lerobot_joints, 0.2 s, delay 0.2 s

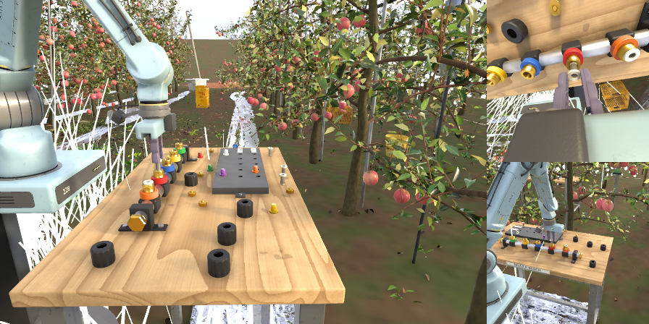R joints 41 28 31 124 -36 39 0, 451 -113 958, 0 0 -100, -1 -100 0, 18. Torso joints 546. Camera 638 -800 1155, 1 95 -30, 100 -1 0
{"j1.pos": 40.7, "j2.pos": 28.3, "j3.pos": 30.9, "j4.pos": 123.9, "j5.pos": -36.1, "j6.pos": 39.4, "j7.pos": -0.5, "grip.pos": 25, "t1.pos": 546.1}

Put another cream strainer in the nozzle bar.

{"j1.pos": 39.8, "j2.pos": 29.3, "j3.pos": 29.9, "j4.pos": 124.3, "j5.pos": -36.8, "j6.pos": 37.8, "j7.pos": 1.0, "grip.pos": 12, "t1.pos": 546.1}
